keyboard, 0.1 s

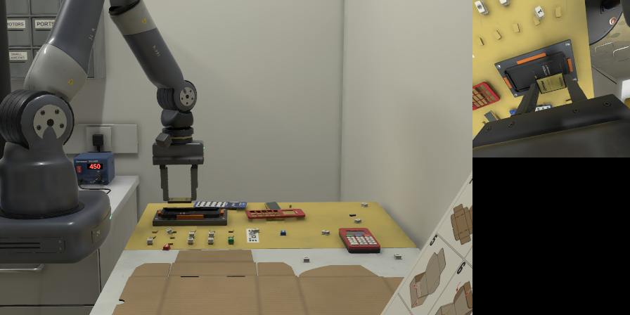R -129 338 1476, 1 100 1, -100 1 0, 52. Base. Camera 393, 0 17 99, 100 1 0

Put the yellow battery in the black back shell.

> d1 f4 s4 x5
